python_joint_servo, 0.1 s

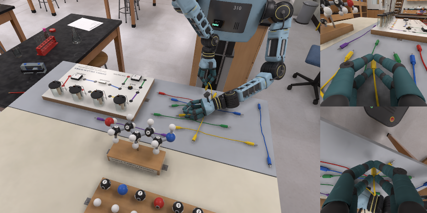R joints 123 4 -135 137 63 -42 24, 296 -31 921, 25 12 -96, -42 91 0, 0, tips 19 -5 130, 19 6 130, -19 9 132, -19 -8 132. L joints 22 15 -47 80 -92 29 -156, 510 -90 877, 37 -88 -31, -92 -39 0, 0, tips 19 6 131, 19 -8 131, -19 -10 132, -19 10 132. Torso joints 750. Base. Camera 1200 -27 1585, -68 -20 -70, -29 96 2
right.servo_j([2.154, 0.062, -2.349, 2.385, 1.101, -0.738, 0.418])
right.gripper.move(0.000)
right.move_thumb(0.019, -0.005, 0.130)
right.move_index(0.019, 0.006, 0.130)
right.move_middle(-0.019, 0.009, 0.132)
right.move_ring(-0.019, -0.008, 0.132)
left.servo_j([0.393, 0.270, -0.827, 1.390, -1.612, 0.507, -2.728])
left.gripper.move(0.000)
left.move_thumb(0.019, 0.006, 0.131)
left.move_index(0.019, -0.008, 0.131)
left.move_middle(-0.019, -0.010, 0.132)
left.move_ring(-0.019, 0.010, 0.132)
torso.move(0.750)
base.move(0.000, 0.000, 0.000)

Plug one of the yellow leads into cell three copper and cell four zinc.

right.servo_j([2.155, 0.062, -2.349, 2.385, 1.102, -0.737, 0.417])
right.move_thumb(0.019, 0.007, 0.125)
right.move_index(0.019, -0.012, 0.121)
right.move_middle(-0.019, -0.013, 0.120)
right.move_ring(-0.019, 0.014, 0.121)
left.servo_j([0.393, 0.269, -0.827, 1.388, -1.612, 0.508, -2.730])
left.move_thumb(0.019, 0.003, 0.129)
left.move_index(0.019, -0.002, 0.129)
left.move_middle(-0.019, -0.002, 0.129)
left.move_ring(-0.019, 0.002, 0.129)
